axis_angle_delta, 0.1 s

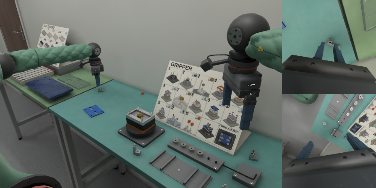R 572 -352 1153, 0 0 -100, 87 50 0, 110. L 994 479 915, -1 -1 -100, 83 56 -1, 30. Camera 6 -389 1487, 77 44 -46, 47 -88 -5

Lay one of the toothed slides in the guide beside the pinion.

right position: -0.1 0.0 0.0
left position: 0.3 0.4 -0.4; rotation: 0.32 -0.94 -0.15 0.4
